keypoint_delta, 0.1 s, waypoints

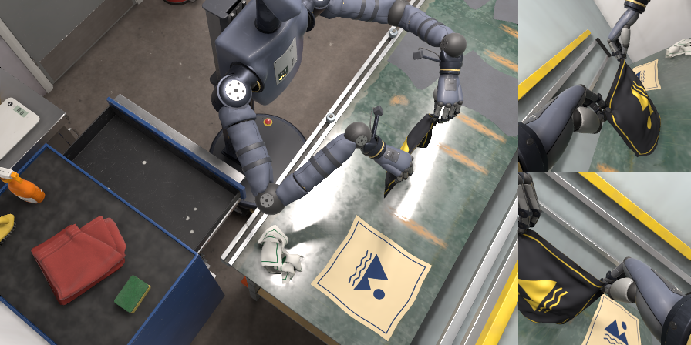R 412 1281 537, 32 95 -4, 85 -30 -44, 0, tips 12 52 122, 23 52 126, 3 53 128, -12 47 122, -28 49 109. L 541 1279 718, -1 95 -31, 7 31 95, 0, tips 13 -54 118, 23 -60 125, 4 -57 125, -12 -53 121, -27 -55 109. Base. Camera 1581, -1 92 38, 100 2 0

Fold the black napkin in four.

R523504485496502503504499499t509537476i494472485m503483489r500501500l500501500 L524504484498500501497501501t508478484i497524490m501511494r500499500l500500500 B500500500
